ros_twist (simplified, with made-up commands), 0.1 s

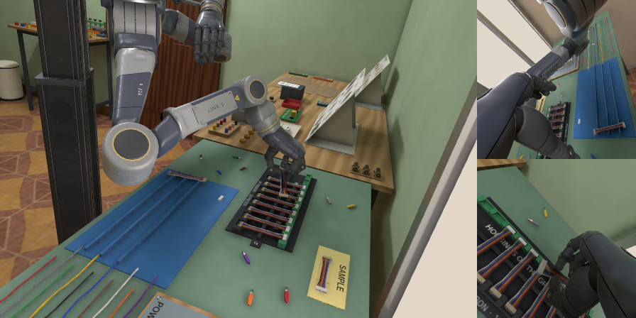R 448 -298 93, 2 0 -100, 96 -27 2, 2, tips 18 35 106, 19 59 108, 6 45 63, -10 43 56, -22 42 51. L 241 -70 318, -4 -25 -97, 13 96 -26, 96, tips 15 12 123, 21 -106 124, 4 -106 125, -13 -107 122, -28 -104 102. Base. Camera 154 -1002 490, 21 87 -44, 98 -18 12

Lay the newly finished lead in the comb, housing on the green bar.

right_twist: {linear: {x: 0.073, y: 0.073, z: -0.031}, angular: {x: 0.01, y: 0.01, z: -1.35}}
right_gripper: {position: 0.001}
right_thumb: {thumb_x: 0.000, thumb_y: 0.000, thumb_z: 0.000}
right_index: {index_x: 0.000, index_y: 0.000, index_z: 0.000}
right_middle: {middle_x: 0.000, middle_y: 0.000, middle_z: 0.000}
right_ring: {ring_x: 0.000, ring_y: 0.000, ring_z: 0.000}
right_little: {little_x: 0.000, little_y: 0.000, little_z: 0.000}
left_twist: {linear: {x: 0.000, y: 0.000, z: 0.000}, angular: {x: 0.00, y: 0.00, z: 0.00}}
left_gripper: {position: 0.096}
left_thumb: {thumb_x: 0.000, thumb_y: 0.000, thumb_z: 0.000}
left_index: {index_x: 0.000, index_y: 0.000, index_z: 0.000}
left_middle: {middle_x: 0.000, middle_y: 0.000, middle_z: 0.000}
left_ring: {ring_x: 0.000, ring_y: 0.000, ring_z: 0.000}
left_little: {little_x: 0.000, little_y: 0.000, little_z: 0.000}
cmd_vel: {linear: {x: 0.000, y: 0.000}, angular: {z: 0.00}}
